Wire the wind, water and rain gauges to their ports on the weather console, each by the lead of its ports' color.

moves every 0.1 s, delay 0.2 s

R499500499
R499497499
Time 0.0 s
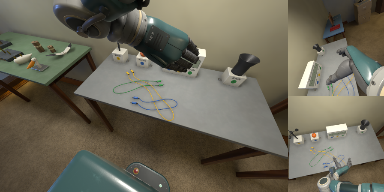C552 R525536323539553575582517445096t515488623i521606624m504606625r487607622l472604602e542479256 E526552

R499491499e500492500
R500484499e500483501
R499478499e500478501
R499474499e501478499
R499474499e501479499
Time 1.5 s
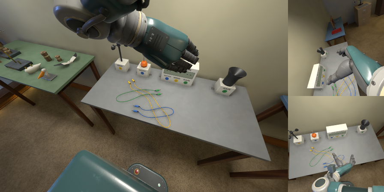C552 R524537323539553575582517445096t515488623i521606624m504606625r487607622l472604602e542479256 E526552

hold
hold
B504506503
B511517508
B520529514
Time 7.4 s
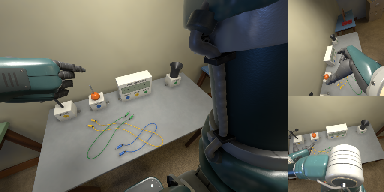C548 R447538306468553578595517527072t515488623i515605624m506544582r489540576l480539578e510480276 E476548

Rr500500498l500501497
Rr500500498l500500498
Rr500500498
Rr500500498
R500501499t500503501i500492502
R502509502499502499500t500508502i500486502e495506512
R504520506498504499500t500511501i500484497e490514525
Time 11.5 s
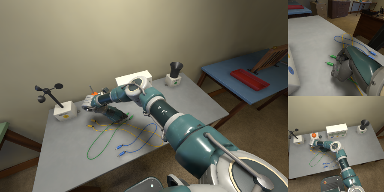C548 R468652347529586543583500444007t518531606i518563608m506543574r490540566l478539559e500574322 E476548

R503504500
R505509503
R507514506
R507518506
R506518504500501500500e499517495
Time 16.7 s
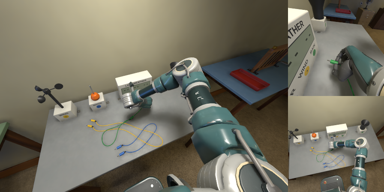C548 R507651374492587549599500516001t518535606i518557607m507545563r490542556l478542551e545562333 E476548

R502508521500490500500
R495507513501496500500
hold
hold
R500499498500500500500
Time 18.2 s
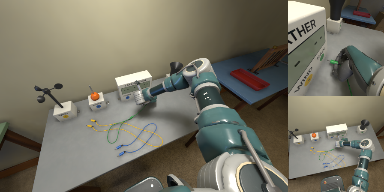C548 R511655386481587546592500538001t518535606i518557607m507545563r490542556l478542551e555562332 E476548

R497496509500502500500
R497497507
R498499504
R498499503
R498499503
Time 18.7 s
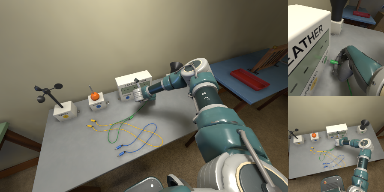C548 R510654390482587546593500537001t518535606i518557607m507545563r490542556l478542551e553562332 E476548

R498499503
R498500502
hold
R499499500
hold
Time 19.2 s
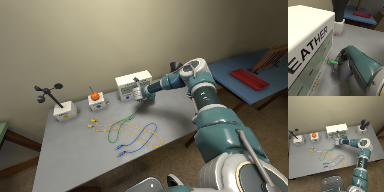C548 R509654392482587546593500537001t517535606i518557607m507545563r490542556l478542551e551563333 E476548

hold
Rt502515492i503486492m500500501
R499499500t504522486i505479486
Rt504523485i505479485
R499499501i505478484
R499499502500501500500m500500499
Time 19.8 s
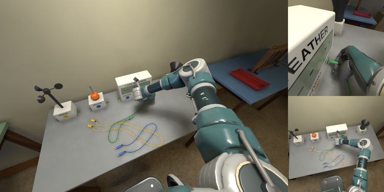C548 R509654392482587546593500537001t517536606i518557608m507545563r490542556l478542551e551563333 E476548

R498498502500502500500
R497498503501503500500
R497498505501505500500
R496498506500505500500
R495497507500505500500
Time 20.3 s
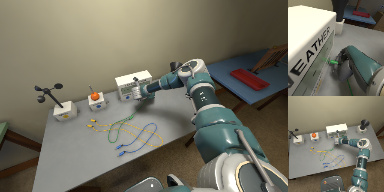C548 R508654393483587546594500534000t517536606i518557608m507545563r490542556l478542551e550563333 E476548

R496497508501505500500
R496497508501505500500
hold
hold
R498498504500499500500
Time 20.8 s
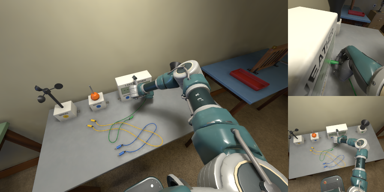C548 R507654395488587548597500526000t515536606i518558608m507545562r490542556l478542551e545565334 E476548

R499498501500497500500
R500499499500497500500
R501499498500498500500
R500499498
hold
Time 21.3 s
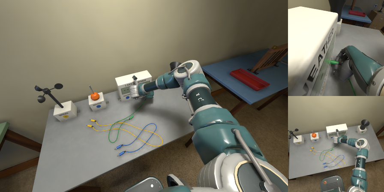C548 R508654395486587547596500528000t515536606i519557608m507545562r490542556l478542551e547564333 E476548

hold
Rt502512493i502488493
R499499500t499500500i500499500
Rt500499500i500501500
Rt500498500i500502500
R499500499t501498500i500502500
R500498497t501497501i500502500
R501491490501502500500t501493500i499507499m500499504r500500503l501498502
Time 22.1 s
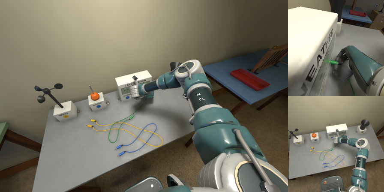C548 R508654394486587547596500529003t515534606i518559608m507545562r490542556l478542551e547564333 E476548

R500484480501505500500t501495500i499507499m500498507r500499504l501497503
R488484466500513500500t501497500i499504500m500498508r500497504l501498506
R474488454500521500500t501500500m500500507r500499505l500500504
R463494448501525499500m500501505r500499505l500500503
R459499447501527499500r500500504l500500502e450516498
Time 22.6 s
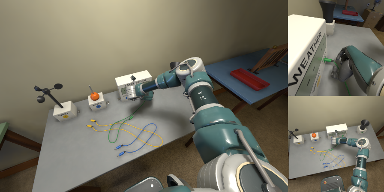C548 R505648384492587549599500515012t517528607i517566608m507543570r490540560l479539555e547562333 E476548

R458502448501527500500e449519494
R458504448500527500500r500500502l500500502e446514491
R460507449500526500500e448515487
R463509452501524499500
R472511461500519500500
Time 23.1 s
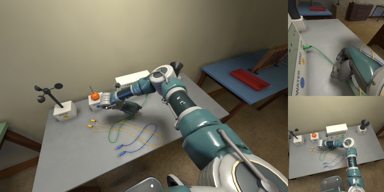C548 R485648356517586548594500467011t517528606i517566608m507544574r490540566l478539559e523568331 E476548

R482511473500514500500
R492506486
R497502495500502500500
R500500499
hold
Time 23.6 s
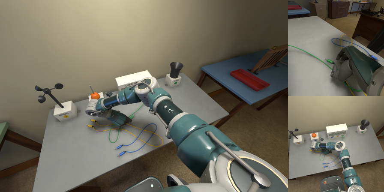C548 R475653341529585543583500444011t517528606i517566608m507544574r490540566l478539559e508578325 E476548

hold
hold
hold
R503502501500503500500
R508506503500506500500
R512511505500509500500
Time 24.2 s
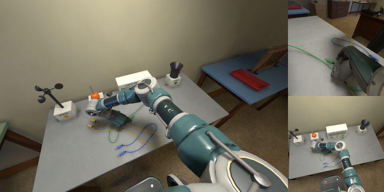C548 R475654342529586543582500443011t517528606i517566608m507544574r490540566l478539559e508578325 E476548

R514514505500511500500
R510515504
R505514502500502501500
R502510500
R501507500
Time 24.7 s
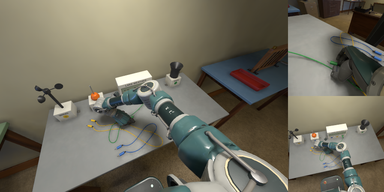C548 R481661344535586538574500432011t517528606i517566608m507544574r490540566l478539559e510582324 E476548

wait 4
Rt499499502
hold
Rr500500499
hold
Rt499502501i500497499
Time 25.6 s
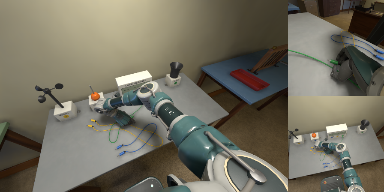C548 R481662345534586538574501432011t518529606i517566608m507544574r490540566l478539559e510583324 E476548

Rt500504501i501495500
Ri501495500
Rt500499500i501495500
Ri500495500
Ri500495500
Rt499499501i500495500
Ri501495500r500500501
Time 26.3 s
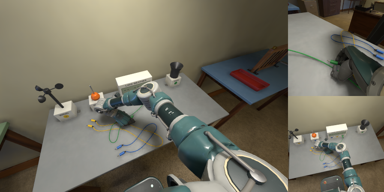C548 R481662345534586538574501432007t518530605i518559608m507544574r490540566l478539559e510583324 E476548

Ri501495499
Ri501495499
Rt500503500i501497498r500500499
Rt500507498i501494496m500500497r500500497l501500498
Rt500510497i501491494
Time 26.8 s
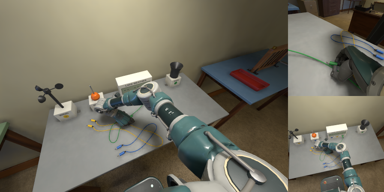C548 R481662345534586538574500432004t518529605i519553608m507544574r490540566l478539559e510583324 E476548

Rt500509496m500500497r500500497l501501497
R502501499t500509496i501488493m500500497r500500497
R502498499500500499500t500509495m500500497r500500497l501500498
R502494498m500500497r500500497l500500498
R500487498
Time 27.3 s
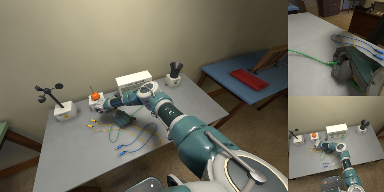C548 R481662345534586538574501432001t518533607i525555610m507544570r490540562l479540556e510583324 E476548

R499481499t500506496i502489494m500500497r500501497l500500498
R499480499t500504497i502491495m500500497l500501498
R500483498m500500497r500501498l500501498e501487505
R500490499m500501498e499490503
Rr500501499l500501499
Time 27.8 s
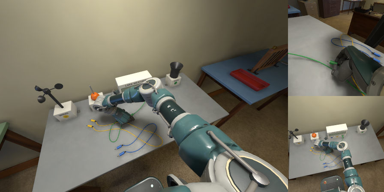C548 R481655345535586538574500432001t518533607i518555610m507544566r490541558l479540553e512579326 E476548

hold
hold
hold
hold
R500506498t500503498i501492496r499501500
R500512498m500499501
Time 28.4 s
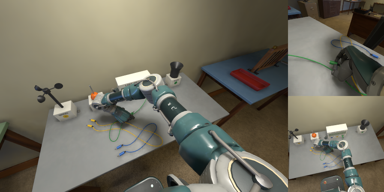C548 R481652345535586538574500432002t518533607i519555610m507545564r490542557l478542552e512576327 E476548

R500516499t500502498i501493496m500499502r500500501l501499501
R499516499r500500502
R499514499m500500502l501499502
R500510499m500500502
Rr500500501
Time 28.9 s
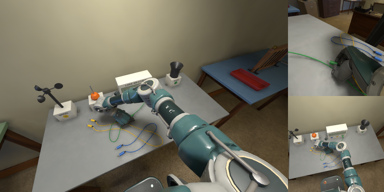C548 R481660345535586538574500432001t518533607i518555610m507544565r490542558l479541553e511580325 E476548

R500501498
Rt499503498i501493496
Ri501492496r500500499
Rm500500499l500500499
Rt500502499i501497497m500500501r500499501l500500501
Rt499498499i500505498m500500505r500499504l500499504
Rt499496500i499510498l500499504
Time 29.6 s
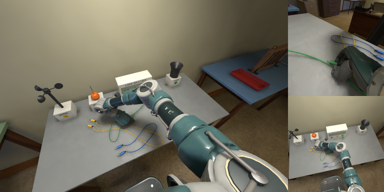C548 R481661345535586538574500432001t518533607i518555610m507544566r490542559l479541553e510581324 E476548

Rt499495501i499511499m500500503
Rt499496500m499500502r500500502l500500502
Rt499496500i500503500m499500503r500500502
Rr500500502
Rt499497500i500499500m500500502r500500502l501500501
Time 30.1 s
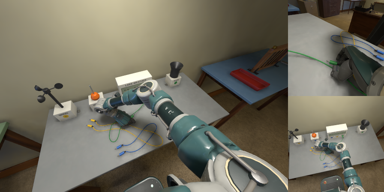C548 R481662345535586538574500432011t518529606i518566608m506544572r490541564l478539558e510581324 E476548

hold
Rr500499501
Rt499499501
Rt499500501
R499498499
R499492499t499500501
R497485498t500501500
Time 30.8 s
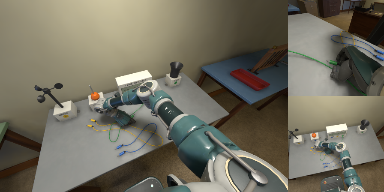C548 R481662345535586538574500432012t517527606i518566608m506544574r490540566l479539559e510581324 E476548

R491479495
R484477493
R482482492
R485488493
R491494496
